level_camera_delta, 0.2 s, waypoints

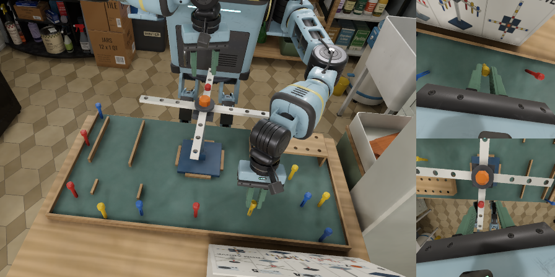R 18 453 645, 2 100 -2, -98 1 -18, 42. L 166 670 371, -3 97 -26, -100 0 8, 17. Base. Camera 1630, 5 75 66, 100 -7 0

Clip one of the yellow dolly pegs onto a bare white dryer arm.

R472513459495500500500 L473454516500500500492 B500500500
